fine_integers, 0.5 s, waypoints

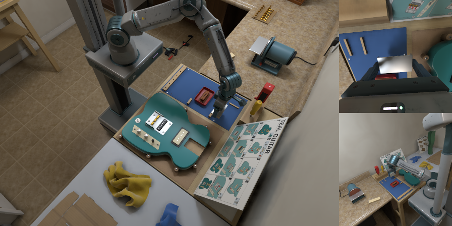R 652 46 71, 1 0 -100, -1 -100 0, 90. Base. Camera 747 -555 988, -28 41 -87, 82 58 1
65154,4557,7069,-31386,152,-114,9031,0,0,0

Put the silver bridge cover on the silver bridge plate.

50965,-9654,9097,-31405,162,-53,8031,-2,1,-5
